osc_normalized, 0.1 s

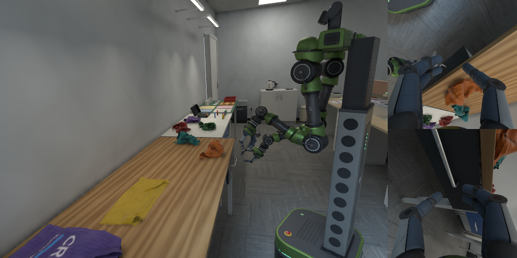R 551 64 712, 85 33 -42, 44 1 90, 38, tips 0 -28 146, 12 27 146, -12 27 147. L 394 282 901, 20 1 -98, 31 95 8, 38, tips 0 28 145, 12 -27 147, -12 -27 147. Base. Camera -323 1438 1411, 69 -67 -27, -70 -71 -6

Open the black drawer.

[-0.036, 0.063, -0.017, -0.045, -0.030, 0.090, 0.40, 0.000, 0.000, 0.000, 0.000, 0.000, 0.000, 0.000, 0.000, 0.000, 0.000, 0.000, 0.000, 0.000, 0.000, 0.000, 0.39, 0.000, 0.000, 0.000, 0.000, 0.000, 0.000, 0.000, 0.000, 0.000, 0.000, 0.000, 0.000]
